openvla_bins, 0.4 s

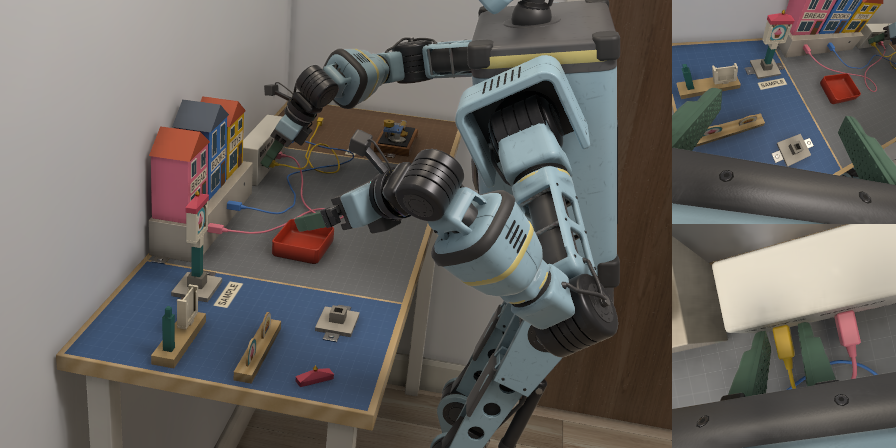R -151 -148 2103, -53 71 46, 23 -40 89, 27. L -3 -23 1359, -59 13 79, 72 -36 59, 110. Base. Camera 836, 7 -90 -43

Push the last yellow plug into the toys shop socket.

135 114 122 128 128 128 63 128 128 128 128 128 128 255 128 128 128
